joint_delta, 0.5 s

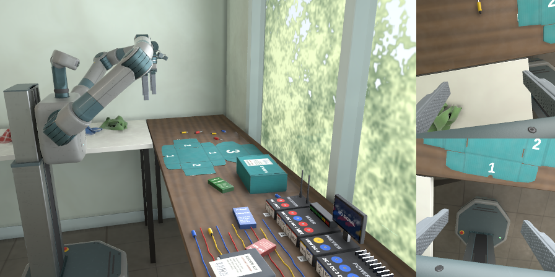R joints 129 12 -85 95 -50 98 -92, 442 33 333, 0 0 -100, 0 -100 0, 128. L joints 150 58 -127 97 120 -103 33, 506 440 288, 0 0 -100, 0 -100 0, 128. Torso joints 598. Base. Camera 373 -1759 655, 20 93 -30, 98 -21 -1

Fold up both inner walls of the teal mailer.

B504516494
